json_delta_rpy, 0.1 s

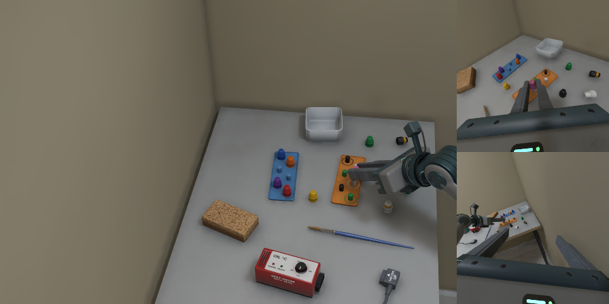R 487 -53 183, 64 65 -41, 52 -76 -40, 128. L 602 407 55, 78 21 -58, 23 -97 -5, 19. Camera -271 1061 1113, 69 -27 -67, -43 -90 -7

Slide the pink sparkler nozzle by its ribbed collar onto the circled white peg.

{"left": {"position": {"x": 1.5, "y": -0.3, "z": -1.6}, "rotation": {"roll": 0.1, "pitch": -1.1, "yaw": 0.7}, "grip": 0.10}}
